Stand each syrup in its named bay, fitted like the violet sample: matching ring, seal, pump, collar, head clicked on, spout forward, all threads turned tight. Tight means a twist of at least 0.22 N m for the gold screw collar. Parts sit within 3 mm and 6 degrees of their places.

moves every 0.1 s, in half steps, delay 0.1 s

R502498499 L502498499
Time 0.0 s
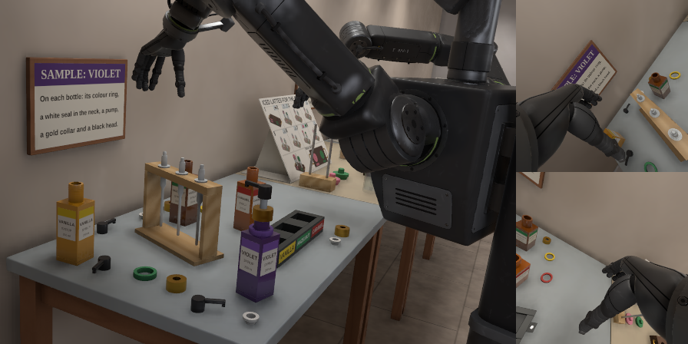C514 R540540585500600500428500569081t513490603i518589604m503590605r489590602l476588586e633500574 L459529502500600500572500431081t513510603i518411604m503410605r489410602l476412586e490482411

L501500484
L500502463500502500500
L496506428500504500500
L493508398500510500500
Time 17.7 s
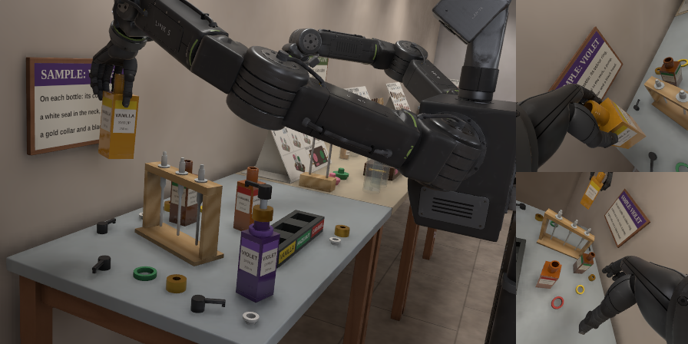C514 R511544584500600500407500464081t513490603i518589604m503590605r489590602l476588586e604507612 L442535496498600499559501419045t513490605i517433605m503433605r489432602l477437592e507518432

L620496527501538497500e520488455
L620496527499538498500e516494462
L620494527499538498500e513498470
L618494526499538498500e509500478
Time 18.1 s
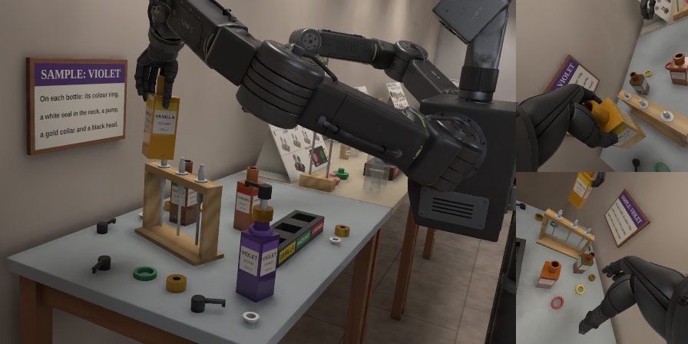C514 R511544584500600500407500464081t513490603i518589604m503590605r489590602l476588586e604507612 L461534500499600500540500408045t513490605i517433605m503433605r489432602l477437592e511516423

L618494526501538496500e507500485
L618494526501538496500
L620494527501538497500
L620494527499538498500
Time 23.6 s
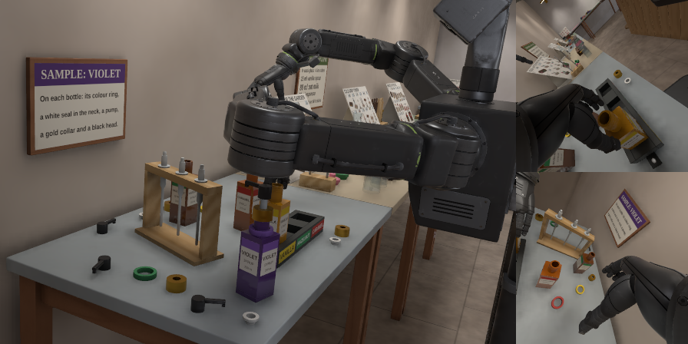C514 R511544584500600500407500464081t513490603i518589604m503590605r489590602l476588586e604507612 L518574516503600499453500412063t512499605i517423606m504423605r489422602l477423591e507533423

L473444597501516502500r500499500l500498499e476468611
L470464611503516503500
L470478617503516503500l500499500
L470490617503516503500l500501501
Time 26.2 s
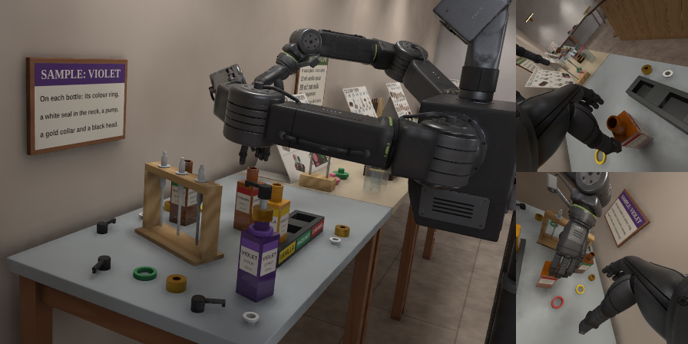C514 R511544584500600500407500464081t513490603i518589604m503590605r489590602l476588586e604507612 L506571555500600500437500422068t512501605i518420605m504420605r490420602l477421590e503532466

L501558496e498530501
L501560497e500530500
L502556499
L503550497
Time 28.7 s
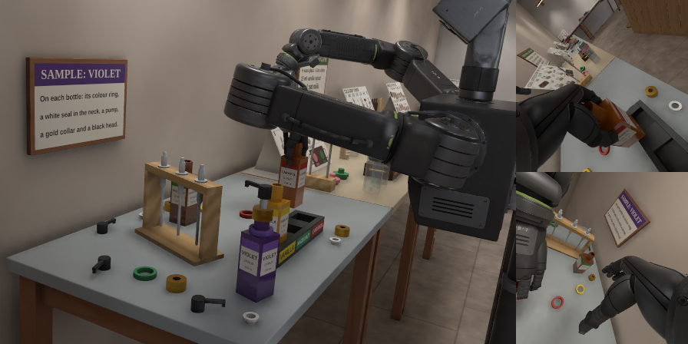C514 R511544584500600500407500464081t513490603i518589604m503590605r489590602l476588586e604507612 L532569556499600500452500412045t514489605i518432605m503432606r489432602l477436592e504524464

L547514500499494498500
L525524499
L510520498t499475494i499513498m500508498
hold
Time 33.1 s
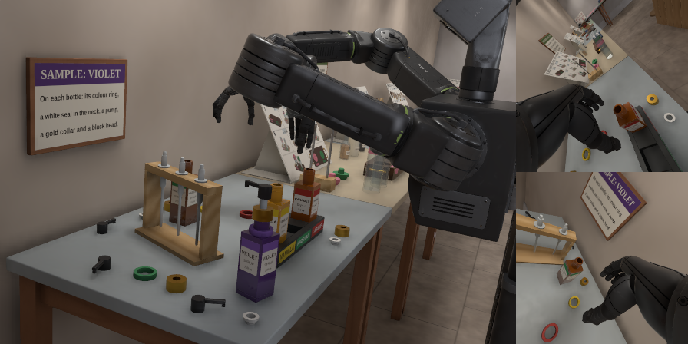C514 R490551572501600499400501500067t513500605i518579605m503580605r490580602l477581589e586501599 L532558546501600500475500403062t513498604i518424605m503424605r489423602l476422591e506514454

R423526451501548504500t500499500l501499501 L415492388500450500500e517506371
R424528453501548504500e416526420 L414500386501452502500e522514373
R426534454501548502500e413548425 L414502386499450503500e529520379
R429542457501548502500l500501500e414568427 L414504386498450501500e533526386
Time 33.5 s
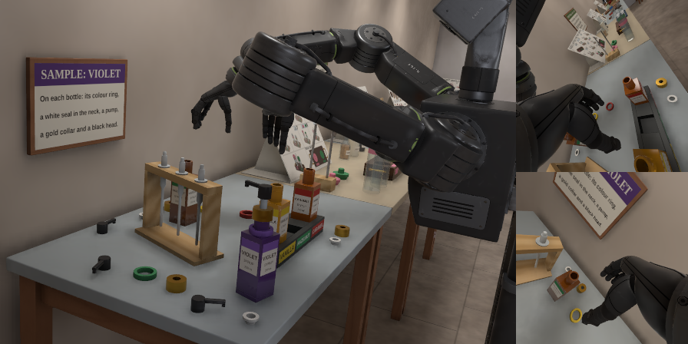C514 R477556565501600500404501527068t513499605i518579605m503580605r490580602l477580590e572500585 L518556527501600501503501400062t513498604i518424605m503424605r489423602l476422591e509513432

R438552463501542502500e426572431 L415504388498452501500e539532395
R453560470501534502500 L415504388498454501500e541536402
R470558481501522502500 L422504396498460501500e540534417
R486546490 L431502410498470501500
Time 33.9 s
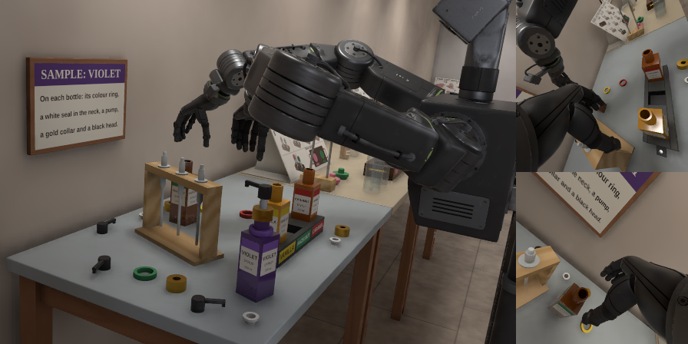C514 R467565559501600499412501548068t513499605i518579605m503580605r490580602l477580590e560511574 L503557509500600501530501405062t513498604i518424605m503424605r489423602l476422591e515518413

R497530497 L447504430498480501500
R503516501 L463502452
L478502470
hold
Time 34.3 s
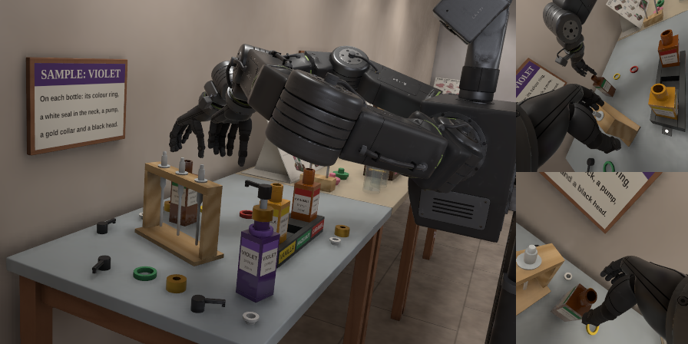C514 R465570558500600500414500551068t513499605i518579605m503580605r490580602l477580590e557515571 L495557497500600501540501409062t513498604i518424605m503424605r489423602l476422591e521523404

hold
hold
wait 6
R504498501 L503498503
L504498505
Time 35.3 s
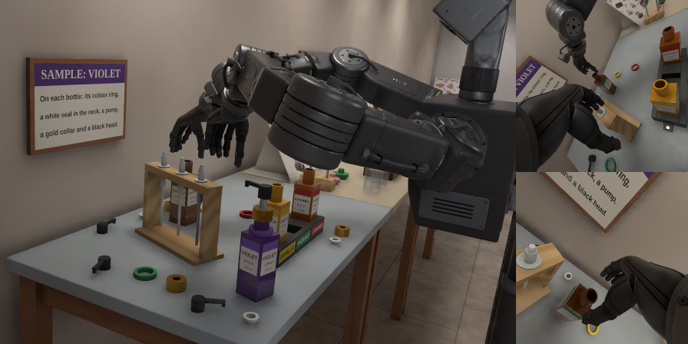C514 R465570558500600500414500551068t513499605i518579605m503580605r490580602l477580590e557515571 L493558496500600501541501409062t513498604i518424605m503424605r489423602l476422591e521524402

R505498502
hold
hold
hold
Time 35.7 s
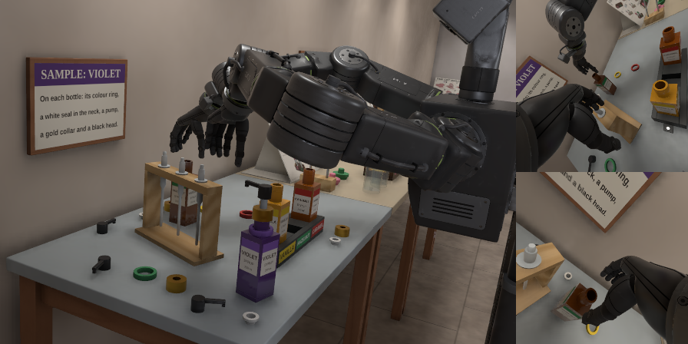C514 R466570558500600500414500551068t513499605i518579605m503580605r490580602l477580590e558515571 L494558496500600501541501409062t513498604i518424605m503424605r489423602l476422591e521524403

R504516501
R504536501501500502500
R504552501e491540512
R504556501
R504558501
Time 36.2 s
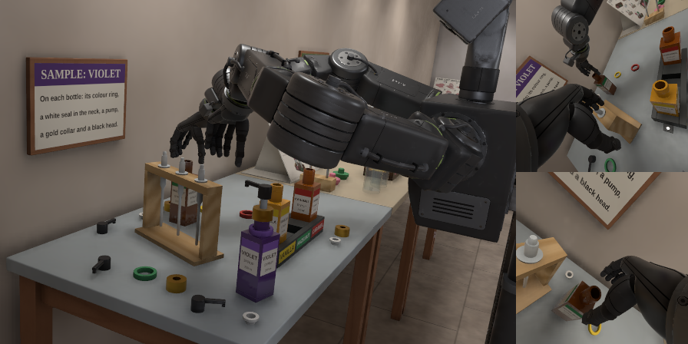C514 R466575558500600500414500551068t513499605i518579605m503580605r490580602l477580590e557517572 L494558496500600501541501409062t513498604i518424605m503424605r489423602l476422591e521524403

R504556501500500500500
R504548501
R503538501t500502500i500498500m500497500r500497500l500497501
R503524501t500508500i500492500m500492500r500492500l500492502
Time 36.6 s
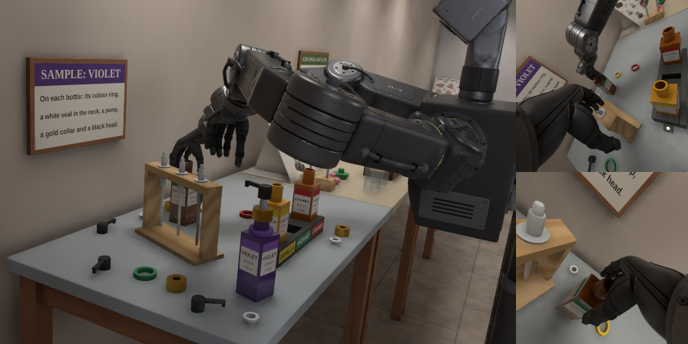C514 R466584558500600500414500551068t513499605i518579605m503580605r490580602l477580590e556523573 L494558496500600501541501409062t513498604i518424605m503424605r489423602l476422591e521524403

R503514501t500511500i500489500m500488500r500488500l499488501
Rt500511500i500489500m500488500r500488500l499491500
Rt500509500i500496500m500495500r500495500l499500499
Rt500499500i500500499m500500499r500500499l500499499
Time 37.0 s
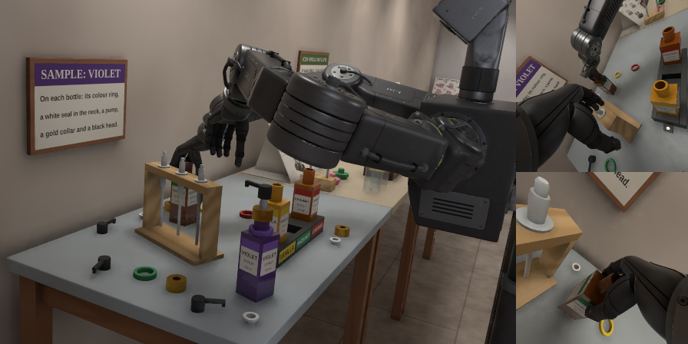C514 R466588558500600500414500551048t513509605i518569606m503569605r490569602l477567592e555525573 L494558496500600501541501409062t513498604i518424605m503424605r489423602l476422591e521524403

Rt500509499i500496499m500498499r500499500
Rt501518497i500491499m500495499r500498500
Rt501524496i500488499m500493499r500497500
R504490501t501522496r500496500
R504474501t502524495i500485498m500490498l500497500
R510454498m500490499
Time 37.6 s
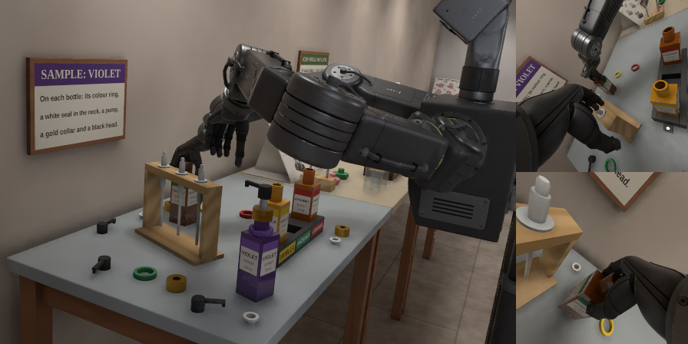C514 R466588558500600500414500551045t513511605i518568605m503569605r489569602l477565591e556525573 L494558496500600501541501409062t513498604i518424605m503424605r489423602l476422591e521524403

R523434494t501524495e513456508
R546426486i499486498r500496499e526440520
R570432477500498500500e536432530
R587442471e543434536
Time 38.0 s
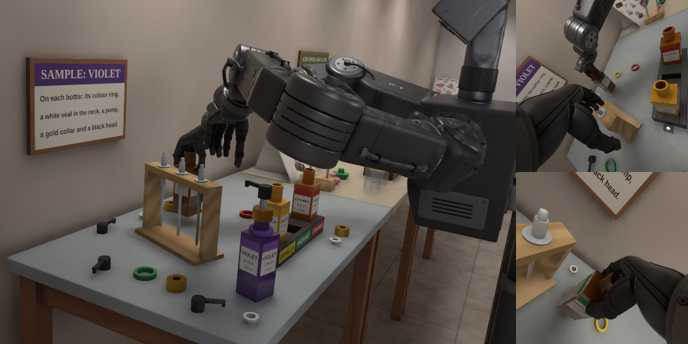C514 R469580557499600500414499551045t514510605i518568605m503567606r489567602l477563591e558519575 L493558496500600501541501409062t513498604i518424605m503424605r489423602l476422591e521524403

R599454467500496500500e544438535
R604464465e546444532
R606470464499496498500e546448528
R605472462t499525494r501497500e544452522
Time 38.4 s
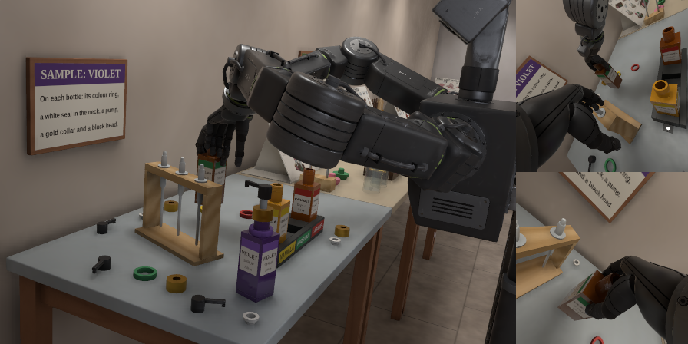C514 R483572552499600501413498549045t514510605i517567605m503567606r489567602l477563591e566508582 L494558496500600501541501409062t513498604i518424605m503424605r489423602l476422591e521524403

R605474462499496498500e543456519
R607474461499496498500e542460517
R608474463499496498500e541462513
R608476463499496498500e538464510
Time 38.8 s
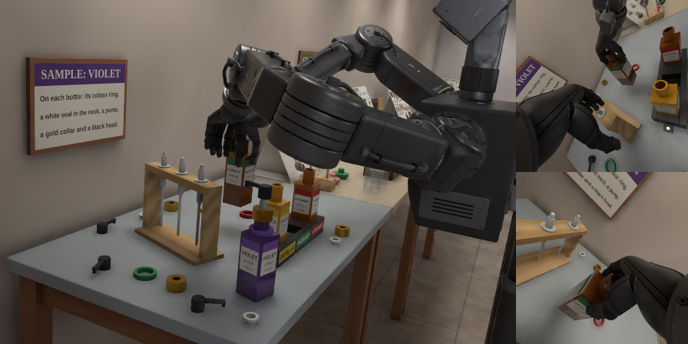C514 R500568545499600500412499548045t513510604i517567605m503567606r490567602l477563591e573500585 L493558496500600501541501409062t513498604i518424605m503424605r489423602l476422591e521524403

R607478461e537460504
R604488463499496498500e538450486
R598500465e531454480
R581516471e517470481
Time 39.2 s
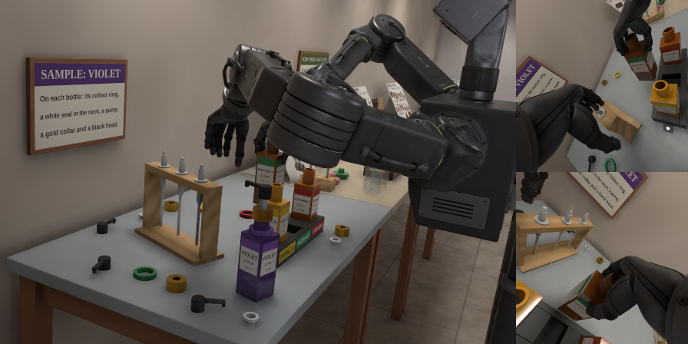C514 R517565539499600500411499546045t513510604i517567605m503567606r490567602l477563591e580493586 L494558496500600501541501409062t513498604i518424605m503424605r489423602l476422591e521524403

R561532480e498492488
R536540489e487506492
R519536495e483512493
R510524498e486512497
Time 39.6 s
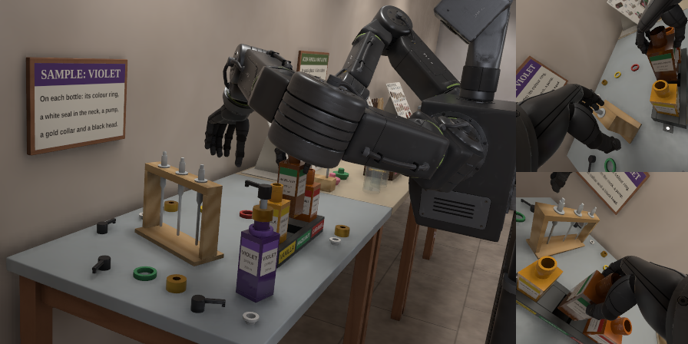C514 R528570535499600500411499545045t513510604i517567605m503567606r490567602l477563591e581489584 L494558496500600501541501409062t513498604i518424605m503424605r489423602l476422591e521523403

R506512500e493506498
R504502501
hold
hold
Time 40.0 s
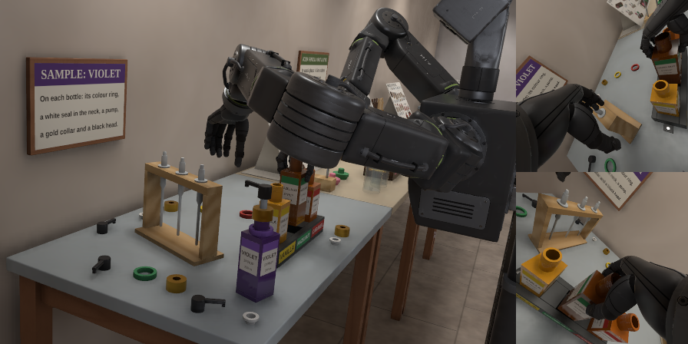C514 R529573535500600500411500545045t513510604i517567605m503567606r490567602l477563591e579491583 L494558496500600501541501409062t513498604i518424605m503424605r489423602l476422591e521524403

hold
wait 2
R503496503500496500500
R502500506499494503500
R502512506
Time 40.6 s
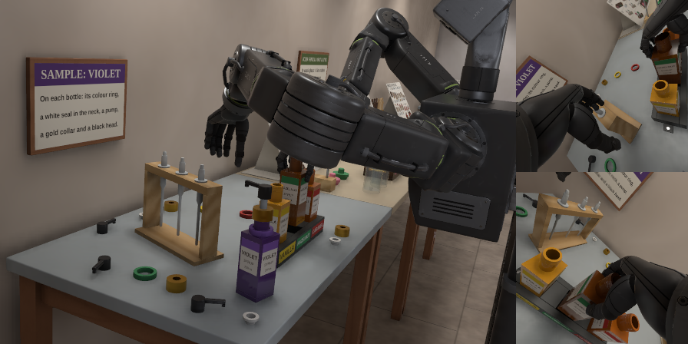C514 R529573535500600500410500544045t513510604i517567605m503567606r490567602l477563591e580491583 L493558496500600501541501409062t513498604i518424605m503424605r489423602l476422591e521524403

R503526503
R503534501
R504538499t499525495m501491498
R504538501
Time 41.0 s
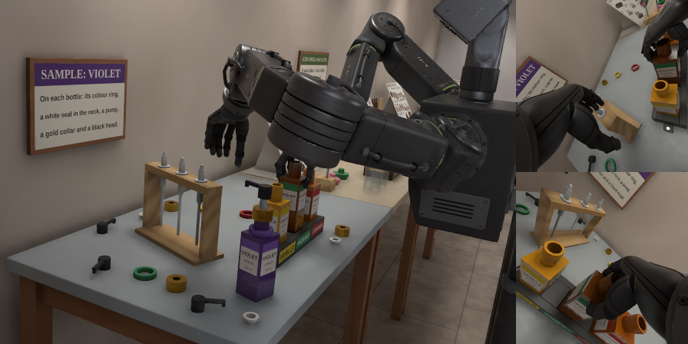C514 R529578536499600500410499543045t513510604i517567605m503567606r490567602l477563591e578493584 L493558496500600501541501409062t513498604i518424605m503424605r489423602l476422591e521524403

R504536501
R504528501 L504498501
R504522501
R504512501
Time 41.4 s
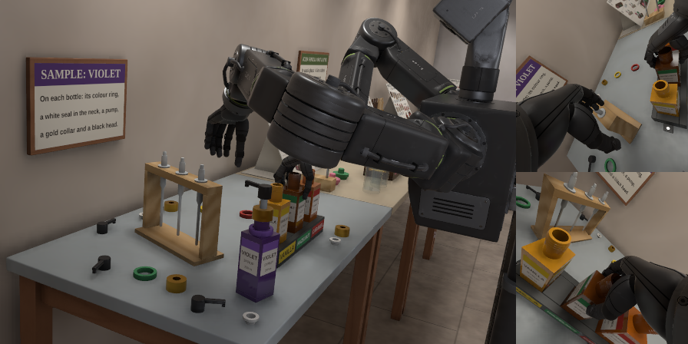C514 R529584536499600500410499543045t512510604i517567605m504567606r490568602l477563591e574497584 L494558496500600501541501409062t513498604i518424605m503424605r489423602l476422591e521524403

hold
hold
R503498501
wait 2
Li500499500
Lt500503500i501496500m501497500r500506500l501501500
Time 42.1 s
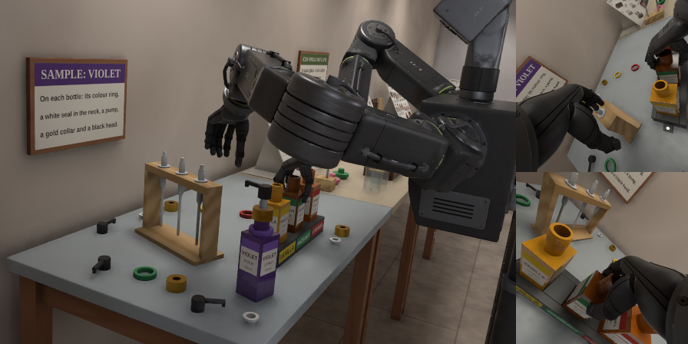C514 R529586536499600500410499543045t512510604i517567605m504567606r490568602l477563591e573498584 L494558496500600501541501409062t513498604i518423605m503424605r489423602l476422591e521524403

Lt500507500i501492500m501493500r501526492l502516502
Lt500510499i502492500m502489500r502541472l505538492
Lt500509499i502492499m502490500r502534458l506543470
Ll503525459
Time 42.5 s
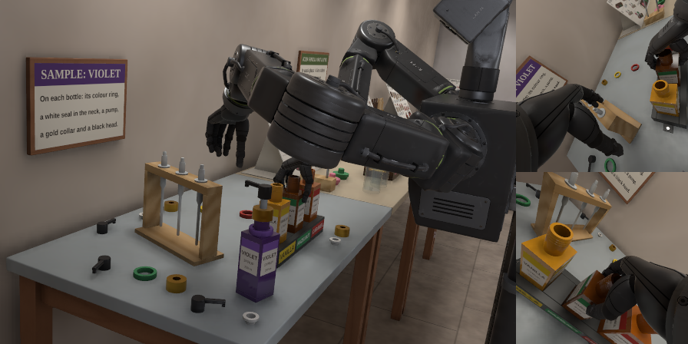C514 R529586536499600500410499543045t512510604i517567605m504567606r490568602l477563591e573498584 L494558496500600501541501409079t513506604i519414605m505415606r490459583l480452589e521524403

Lr501503484
Rt501525495i500487498r499497499 Ll500499488
Lr500499496l500499496
R504500501t500513499i500493500m500495499r500498500
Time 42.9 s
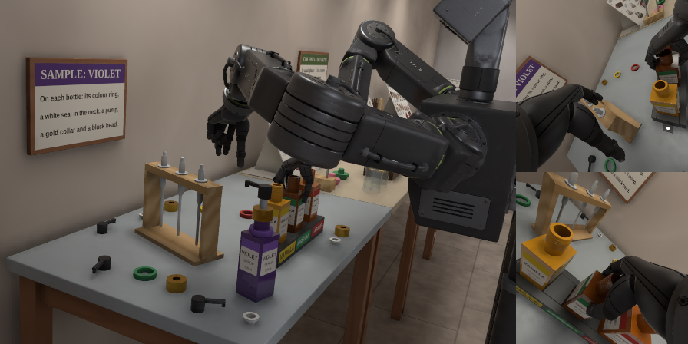C514 R529586536499600500410499543045t512510604i517567605m504567606r489568602l477563591e573498584 L494558496500600501541501409081t512510603i520411604m506411605r492467559l482468552e521524403

Rt499500500i499500500m500499500r501500500 Lr500500498
Rt500499500i500501500m500501500r501501500l500501500 Lr500500499
Rt500499500i500501500m500502500r500502500l500502500
Rt500498500i500502500m500502500r500502500l500503500
Rt500497500i500502500m500503500r500503500l500504500
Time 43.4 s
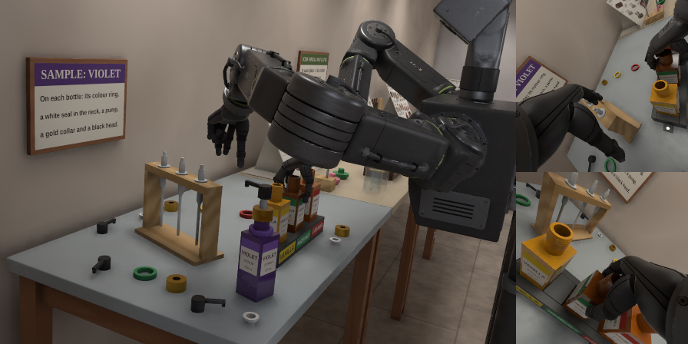C514 R529586536499600500410499543050t512508605i517570605m503570606r490570602l477564591e573498584 L494558496500600501541501409081t512510603i520411604m506411605r492466555l482467550e521524403

Rt500496500i500505500m500504500r500504500l500509500
Rt500498500i500503500m500502500r500503500
R502486499t500496500i500506500m500505500r500505500l501507500e507488495 L492502495t500495501i500505501m500505500
R502464499i500503500l501504500e518474498 L474506486t500489501i500511501m500511500
R501436504500496500500e539462507 L447514470500496500500t500489501i500513501m500511500
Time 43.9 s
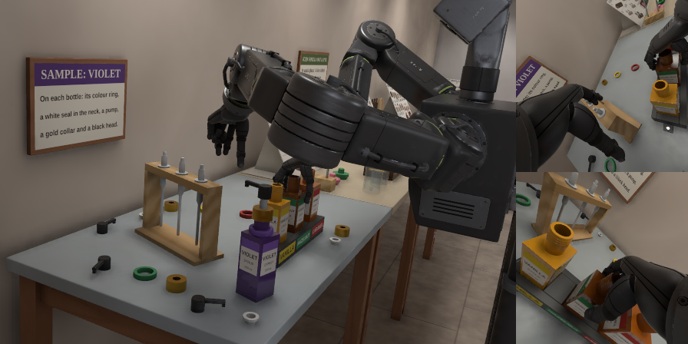C514 R529585536499600499410499543058t512504605i517575605m503574606r490574602l477574591e573498584 L493558496500600501541501409081t513509604i520412605m506412605r492466555l482467550e521524403

R504410511500492500500l499502499e564454524 L419522457498494501500t500489500i500511500m500511500
R508404533500482500500l499502499e585462548 L398530447498490501500t500496500i500501500m500501500
R513416561500470500500e606482577 L388536443499490503500t500488500i499504500m500506499r500500498l500500498
R517444589500460500500e617512600 L389550444499488503500t500497500i500502500m500503500r500500501l501500500
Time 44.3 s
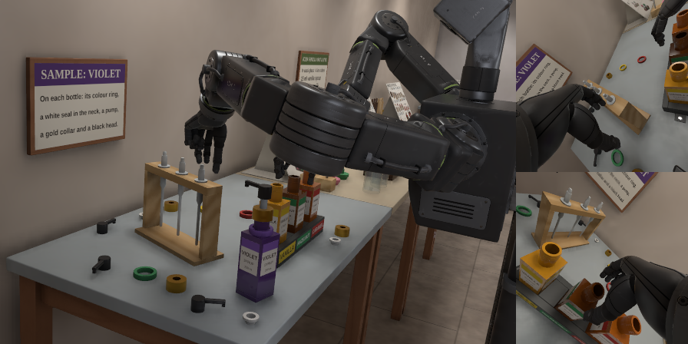C514 R529573537499600500408499539063t512502605i517576605m503577606r490577602l477576591e582491587 L481561490500600500543500410058t513496605i520426606m506425606r492466555l482467550e522526402

R520474610500454500500e622540609 L396568448499488503500t500492500i500504500m500505500r500500499
R522498620502452499500e621564607 L414590456499488503500t500503500i500501500m500501501r500500501l500500501
R523512623502450499500e620592603 L437612465499488503500m499500500
R523518623502450499500e617612594 L459626474499488503500m500499500
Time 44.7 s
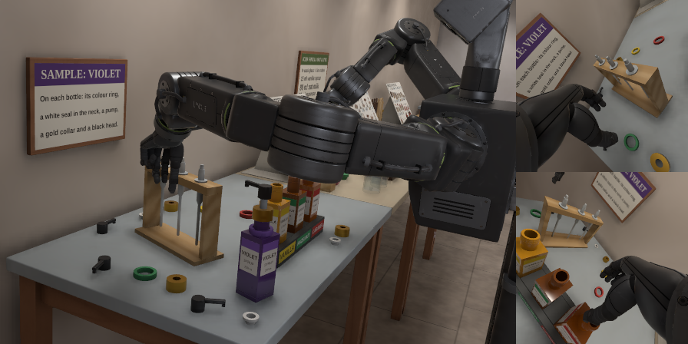C514 R532566554499600499401499515063t512502605i517576605m503577606r490577602l477575592e602495604 L464572481501600500549500413048t513490605i520429606m506429605r492466555l482467550e520530402

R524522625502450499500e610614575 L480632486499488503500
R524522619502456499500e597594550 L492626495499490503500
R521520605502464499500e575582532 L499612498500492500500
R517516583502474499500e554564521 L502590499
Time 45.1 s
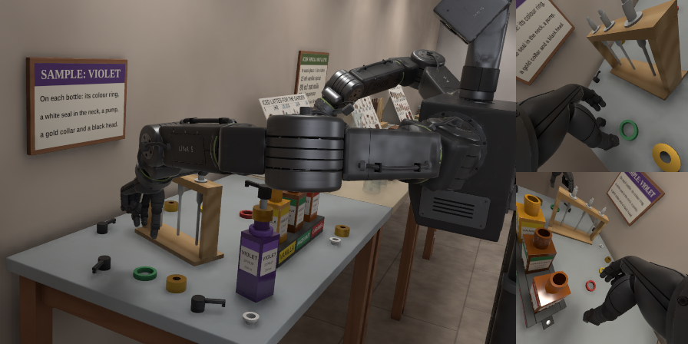C514 R535570574500600499401500487063t512502605i517576605m503577606r490577602l477575592e621513618 L458593478500600500554500416053t512493605i520429606m505428605r492466555l482467550e519534404

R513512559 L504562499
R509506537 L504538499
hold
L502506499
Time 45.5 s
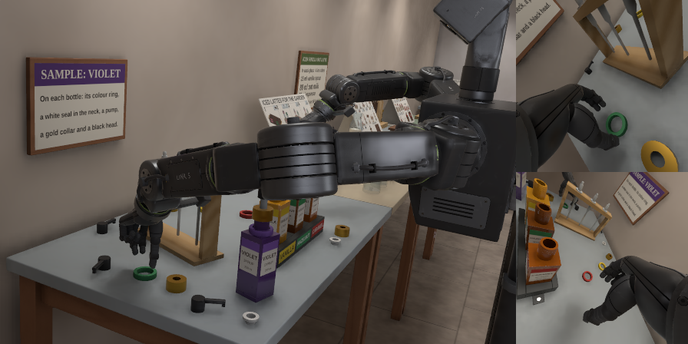C514 R537572586500600500403500476063t512502605i517576605m503577606r490577602l477575592e628522621 L458605478500600500556500417053t512493605i520429606m505428605r492466555l482467550e517538405

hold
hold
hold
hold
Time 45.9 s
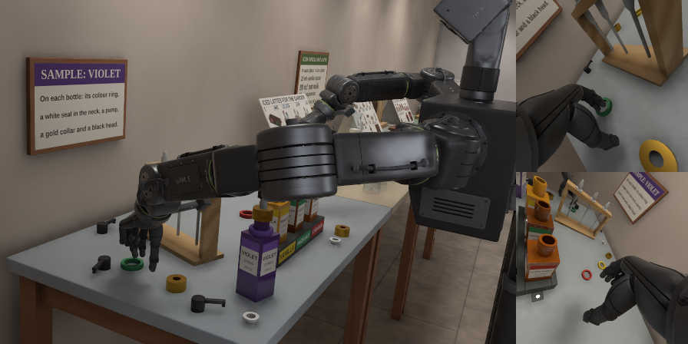C514 R537572586500600500403500476063t512502605i517576605m503577606r490577602l477575592e629522621 L458606478500600500556500417053t512493605i520429606m505428605r492466555l482467550e517538405

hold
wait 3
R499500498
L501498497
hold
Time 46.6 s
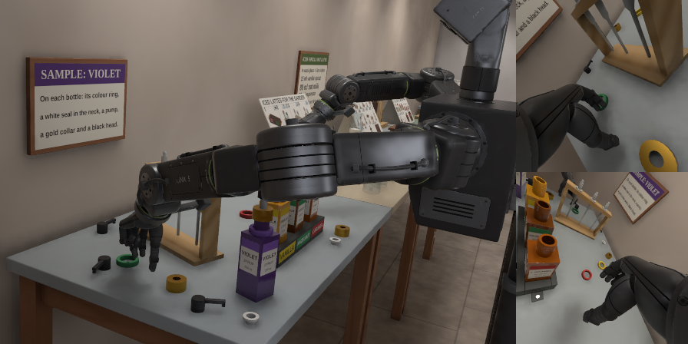C514 R537572586500600500403501476063t512502605i517576605m503577606r490577602l477575592e629522621 L458606478500600500556500417053t512493605i520429606m505428605r492466555l482467550e517538405

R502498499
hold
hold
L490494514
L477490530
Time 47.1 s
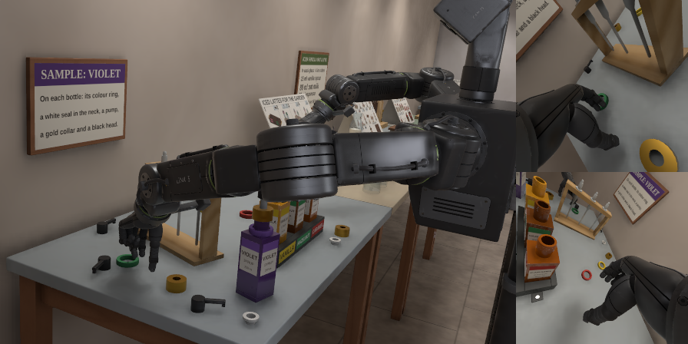C514 R537572586500600500403501476063t512502605i517576605m503577606r490577602l477575592e628522621 L458606478500600500556500417053t512493605i520429606m505428605r492466555l482467550e517538405

L460486548
L451484560
L451490560
L461500550
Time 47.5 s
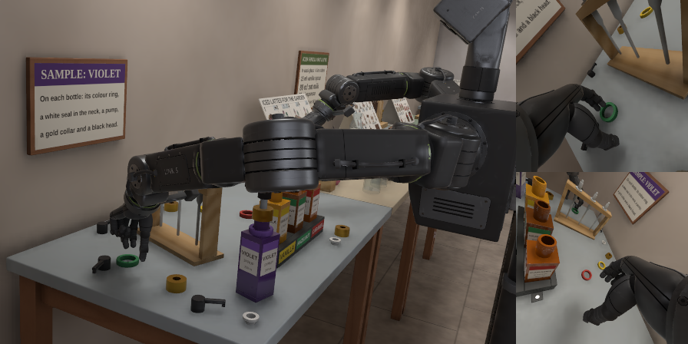C514 R537572586501600500403501476063t512502605i517576605m503577606r490577602l477575592e628522621 L451604486501600500556500417053t512493605i520429606m506428605r492466555l482467550e512538412

L475508532
L488514515
hold
L500506500
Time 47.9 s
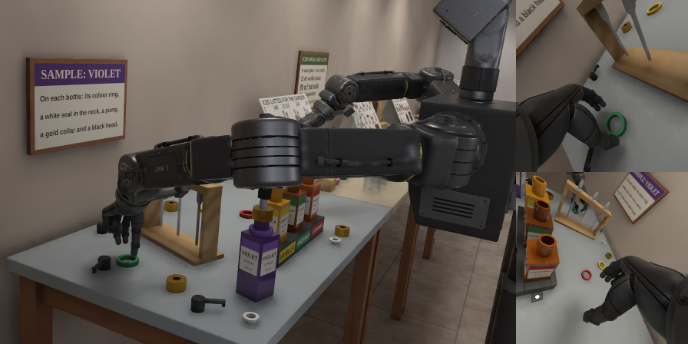C514 R537572586500600500403501476063t512502605i517576605m503577606r490577602l477575592e628522621 L447606491501600500556499417053t512493605i520429606m506428605r492466555l482467550e508539420

hold
L502500499501500502500
hold
hold
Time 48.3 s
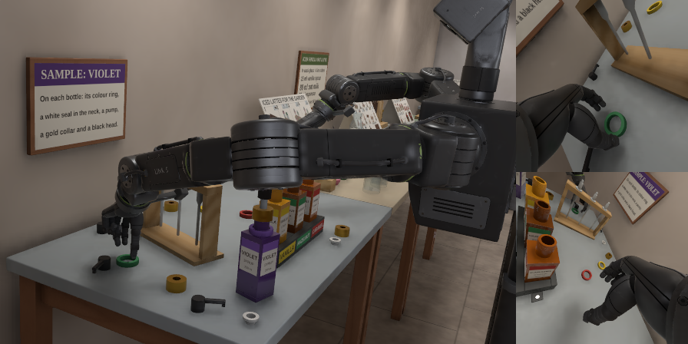C514 R537572586500600500403500476063t512502605i517576605m503577606r490577602l477575592e629522621 L447606491500600500556500417053t512493605i520429606m506428605r492466555l482467550e508540420

hold
L504512499e496498506
L504526499
L504532499
L502528499t500498500i500502500m500503500
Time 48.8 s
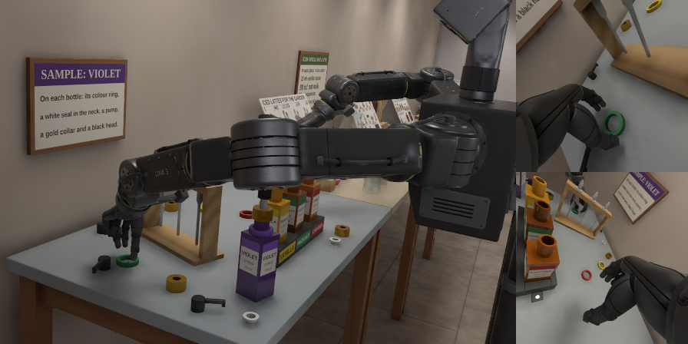C514 R537572586500600500403500476063t512502605i517576605m503577606r490577602l477575592e629522621 L447608491500600500556500417053t512493605i520429606m506428605r492466555l482467550e508540421

L502520499t500492500i500507500m500509500
L502512499t500499500i500501500m500503500
Lt500494499i500502499m500503499r500500499l500500499
Lt500499500i500503500m500503500r500499500l501500500
